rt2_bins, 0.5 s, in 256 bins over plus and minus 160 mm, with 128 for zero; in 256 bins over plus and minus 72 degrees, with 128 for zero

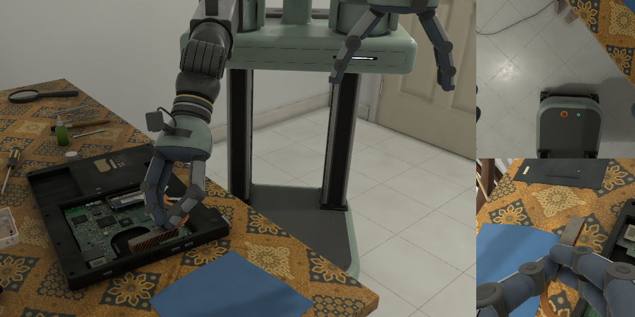R 804 -166 88, 70 -10 -70, -33 -92 -20, 0, tips 0 -7 146, 12 3 145, -12 9 147. L 678 132 264, 0 0 -100, 0 -100 0, 126, tips 0 75 145, 12 -74 147, -12 -74 147. Camera 1325 -6 465, -88 -10 -47, -12 99 0

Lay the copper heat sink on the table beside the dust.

0 173 189 120 128 125 129 254 128 128 128 128 128 128 128 128 128 128 128 128 128 128 128 0 128 128 128 128 128 128 128 128 128
